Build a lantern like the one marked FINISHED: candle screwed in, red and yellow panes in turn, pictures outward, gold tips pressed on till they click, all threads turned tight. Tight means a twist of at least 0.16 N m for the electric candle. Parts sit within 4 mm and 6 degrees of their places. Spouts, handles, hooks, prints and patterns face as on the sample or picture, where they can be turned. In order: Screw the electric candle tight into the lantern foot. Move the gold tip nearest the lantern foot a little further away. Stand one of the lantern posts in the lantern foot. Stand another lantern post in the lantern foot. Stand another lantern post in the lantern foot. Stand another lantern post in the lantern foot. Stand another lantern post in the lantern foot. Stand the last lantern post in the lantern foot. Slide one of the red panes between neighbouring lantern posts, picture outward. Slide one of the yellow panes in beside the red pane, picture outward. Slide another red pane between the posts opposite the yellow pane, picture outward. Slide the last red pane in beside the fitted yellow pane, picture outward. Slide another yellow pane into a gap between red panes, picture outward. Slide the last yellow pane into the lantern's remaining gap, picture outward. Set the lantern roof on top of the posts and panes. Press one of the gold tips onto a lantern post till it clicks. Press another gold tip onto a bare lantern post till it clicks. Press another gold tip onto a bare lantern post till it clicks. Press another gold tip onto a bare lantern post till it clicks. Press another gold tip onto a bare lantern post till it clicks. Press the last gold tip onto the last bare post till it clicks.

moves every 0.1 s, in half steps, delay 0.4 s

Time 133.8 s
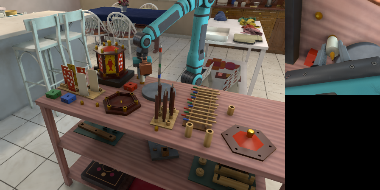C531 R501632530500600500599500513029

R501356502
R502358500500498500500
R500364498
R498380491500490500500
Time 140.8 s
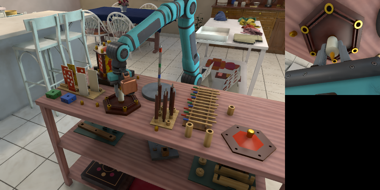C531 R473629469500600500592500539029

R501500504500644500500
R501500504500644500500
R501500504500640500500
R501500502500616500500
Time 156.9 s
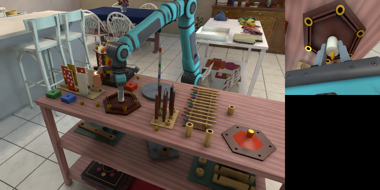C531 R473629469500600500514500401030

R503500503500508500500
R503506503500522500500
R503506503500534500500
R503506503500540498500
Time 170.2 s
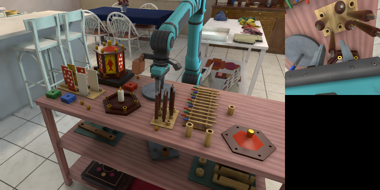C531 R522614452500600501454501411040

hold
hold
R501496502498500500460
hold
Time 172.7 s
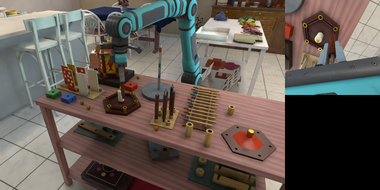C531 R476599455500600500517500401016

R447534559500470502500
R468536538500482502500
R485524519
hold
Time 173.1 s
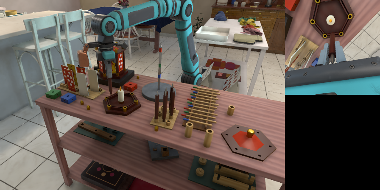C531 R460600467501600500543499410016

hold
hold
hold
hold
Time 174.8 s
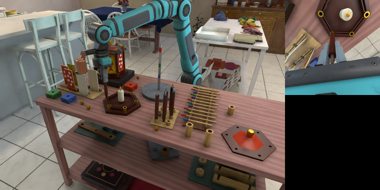C531 R454610473500600500553500415016

R502516500
R502528500
R502538500
R502538499
R502530499
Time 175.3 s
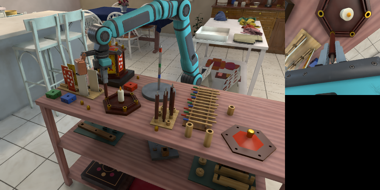C531 R454611473500600500553500415016

hold
hold
hold
R502508500
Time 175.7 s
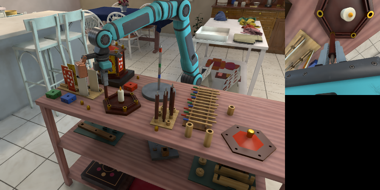C531 R454615473500600500553500415016

R504498501500500498514
R504496501
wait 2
R502488500
R502474500
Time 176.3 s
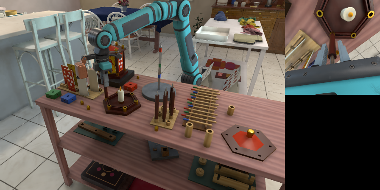C531 R454616473500600500553500415030

R502450500
R503416503
R504388501500500500510
R512378495
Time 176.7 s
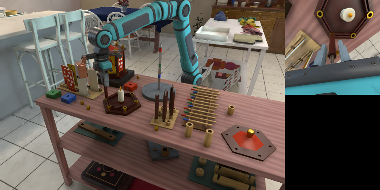C531 R454614473500600500553500415030

R526384486500504500500
R554408466500510500500
R583434446500518500500
R605464431500522500500
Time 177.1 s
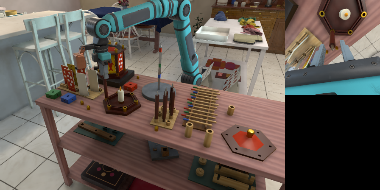C531 R454601473500600500553500415040

R618488422500526500500
R620502420500526500500
R623506419500526500500
R623506419500526500500
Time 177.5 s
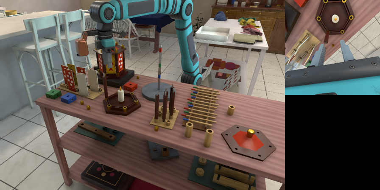C531 R460587469500600500549500413040

R623508419500526500500
R623508419500526500500
R622510421500526500500
R620512422498526500500
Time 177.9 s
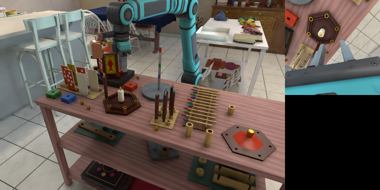C531 R482587454500600500534500406040

R613518427498524500500
R590532442498520500500
R564544458
R534538479500506498500
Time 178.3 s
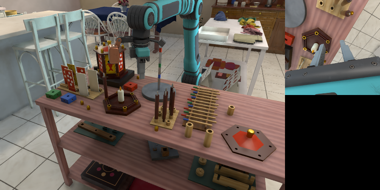C531 R502589441499600500519501402040

R516520492
hold
hold
hold
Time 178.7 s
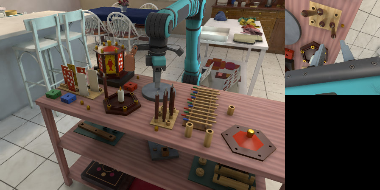C531 R516595431499600500509500400040

hold
hold
R500498502
R497498503
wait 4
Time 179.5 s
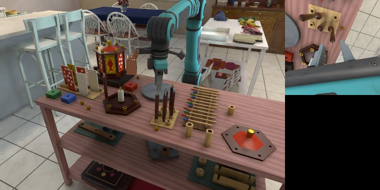C531 R517596430500600500508500400040

R502514500
R504532501
R504554501
R502566500
R500570500
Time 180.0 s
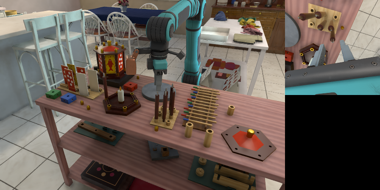C531 R517596430500600500508500400040

R500570502
R501560502
R501546502
R501526502
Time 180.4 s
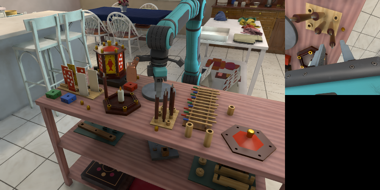C531 R517605430500600500508500400040

hold
hold
hold
R500498500500502500460
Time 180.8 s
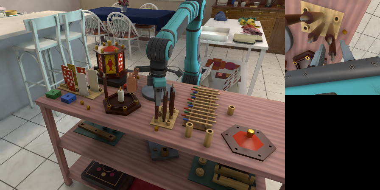C531 R517615430500600500508500400040

hold
hold
R501498502
hold
hold
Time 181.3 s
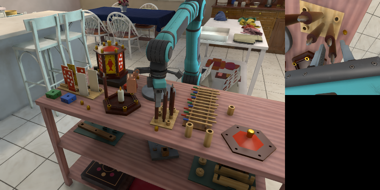C531 R517616430500600500508500400035

R501486502
R501466502
R501436502
R502404500
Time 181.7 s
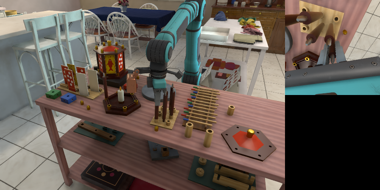C531 R517616430500600500507500400016

R502380500
R502364500
R499362504
R496368509
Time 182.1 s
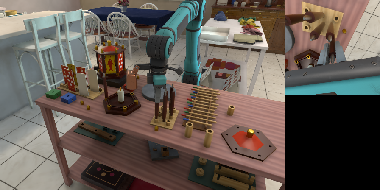C531 R517610430500600500507500400016

R481390526
R462420548
R439456574500502500500
R424490593
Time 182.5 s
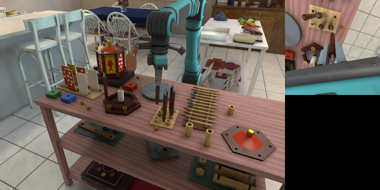C531 R517589430500600500507500400016

R415514603
R412528606500502502500
R412532606500502502500
R412536606500504502500
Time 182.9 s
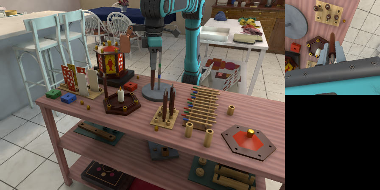C531 R510577438500600500507500400016

R412536606
R412536606
R412534606502502500500
R412534606
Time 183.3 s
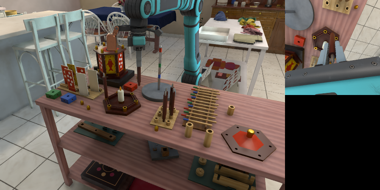C531 R496581455500600500506500400016

R418544601502504500500
R426562591
R444576571
R464582545
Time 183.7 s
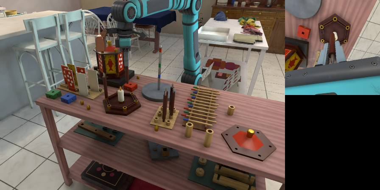C531 R482587470500600499505499400016

R484566523
R496540507500500502500
hold
hold
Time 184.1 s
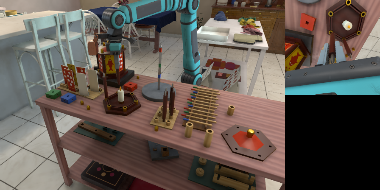C531 R468598487501600500503500400016

hold
hold
hold
R504496501
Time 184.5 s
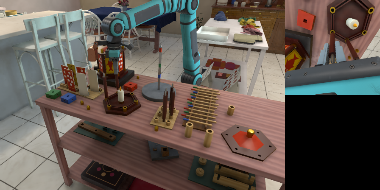C531 R467605488500600500503500400016

hold
R504496499
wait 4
R501506502
R501514504
R501522504
R501522502
R504522501
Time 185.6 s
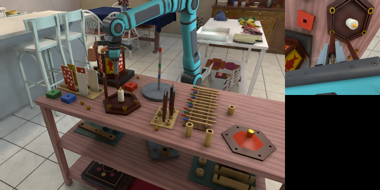C531 R467605488500600500503500400016

R504520501
hold
hold
R502504500
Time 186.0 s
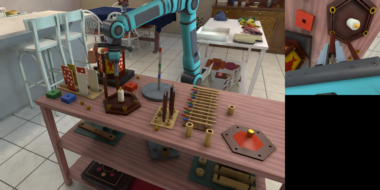C531 R467609488500600500503500400016

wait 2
R502518500
R502532500
R502544500
R502546500
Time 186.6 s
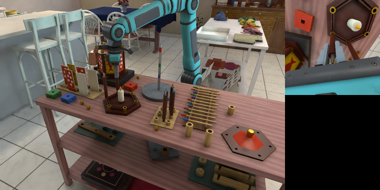C531 R467611488500600500503500400016

R502536500
hold
hold
hold
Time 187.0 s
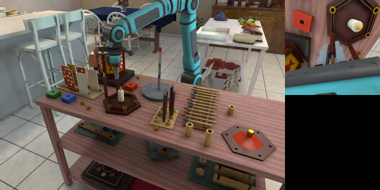C531 R467613488500600500503500400016

hold
R502508500
R502500500500500500514
R502498500
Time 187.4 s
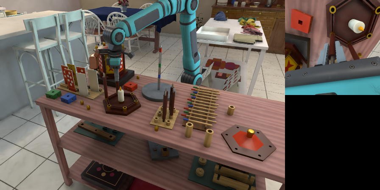C531 R467616488499600500503500400016

hold
R505490503
R503488503
R504476501
R502454500
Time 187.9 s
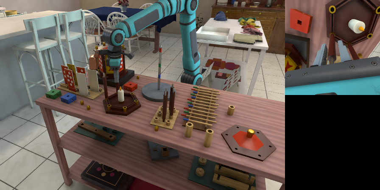C531 R467616488500600500503500400030

R502424500
R504398501
R507384498
R514384491500498500510
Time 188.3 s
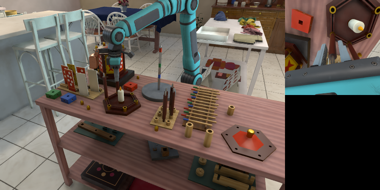C531 R467614488500600500503500400030

R533400475500490500500
R556424456500484500500
R580452435500476500500
R595474422500474500500
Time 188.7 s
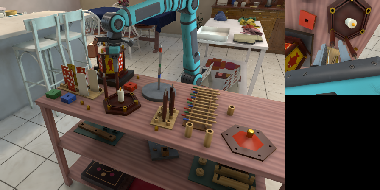C531 R468599488499600500503500400030

R603492416500470500500
R607502415500470498500
R607506415500470498500
R608508413499470498500
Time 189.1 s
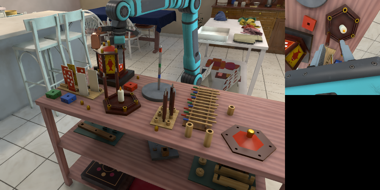C531 R476587480499600500512500401040

R606508412498470500500
R606508412498470500500
R606508412500470500500
R605508414500470500500
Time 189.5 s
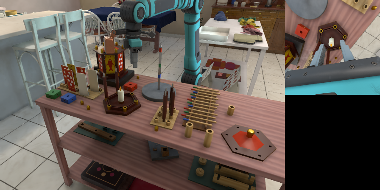C531 R491587468500600500527501404040

R603514416498472500500
R595520422498474500500
R574532440498480500500
R551540459500486498500
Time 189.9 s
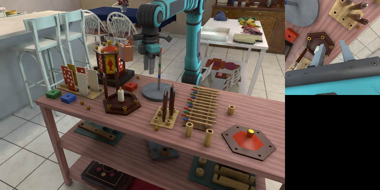C531 R511589452499600500545501411040

R528534480500492498500
hold
hold
R500500502498500500500
